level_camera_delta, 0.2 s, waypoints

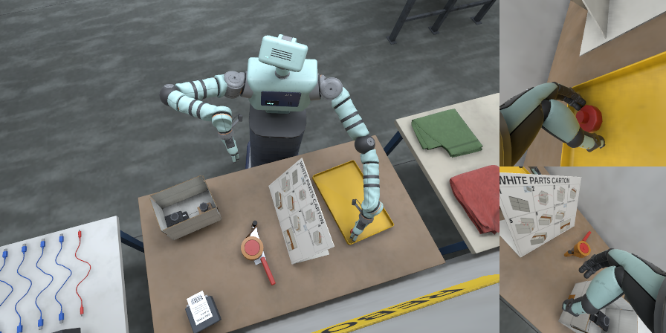R -96 1128 604, -6 98 17, 31 18 -93, 50, tips 13 8 104, 18 71 105, 3 71 105. L 495 1460 332, 15 99 2, 49 -9 87, 57, tips 13 -4 105, 18 -74 105, 3 -74 105. Base. Camera 1480, -2 90 43, 100 2 0

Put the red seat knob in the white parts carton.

R499500500500500500501t500500500i500501500m500500500 L500500500500500500489t500495500i500507500m500507500 B500500500
